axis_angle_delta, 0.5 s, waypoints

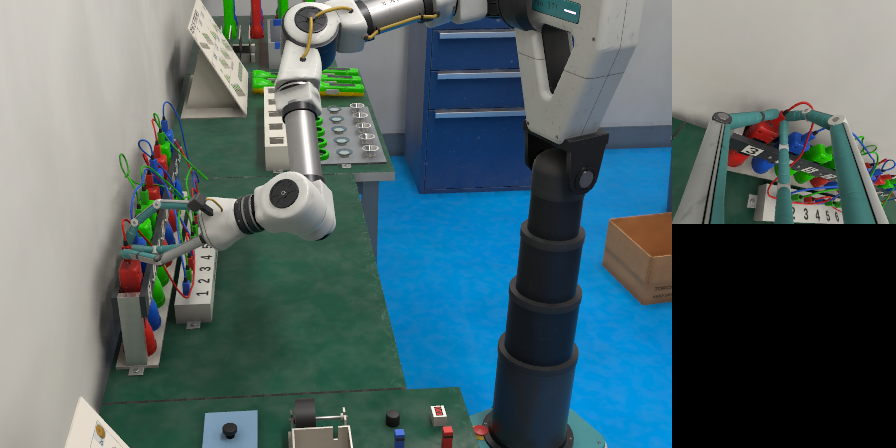R 784 -119 204, 75 -56 -35, -54 -82 18, 6, tips 0 -14 198, 6 4 197, -6 3 198. Base. Camera 1041 1111 863, -41 -79 -45, -89 46 0

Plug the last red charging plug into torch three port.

position: -0.3 0.2 -1.2; rotation: 0.32 0.83 0.47 0.4; gripper: 3.2; thumb: 0.1 3.6 -1.7; index: -1.8 -2.7 -1.4; middle: 1.3 -2.4 -1.1
base: 0.0 0.0 0.0
